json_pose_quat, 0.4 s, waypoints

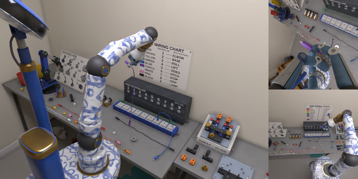R 486 107 1315, 8 56 -82, -6 -82 -57, 14, tips 0 28 102, 9 1 144, -8 2 144. Base. Camera -380 -597 1841, 67 52 -53, 62 -79 1
{"arm": {"position": [0.486, 0.107, 1.315], "rotation": [0.296, -0.954, 0.040, -0.028], "gripper": 0.014, "thumb": [0.000, 0.028, 0.102], "index": [0.009, 0.001, 0.144], "middle": [-0.008, 0.002, 0.144]}, "base": [0.000, 0.000, 0.000]}

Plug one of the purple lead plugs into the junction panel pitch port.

{"arm": {"position": [0.450, 0.007, 1.316], "rotation": [0.326, -0.943, 0.066, -0.031], "gripper": 0.000, "index": [-0.005, 0.000, 0.137], "middle": [0.005, 0.000, 0.137]}}
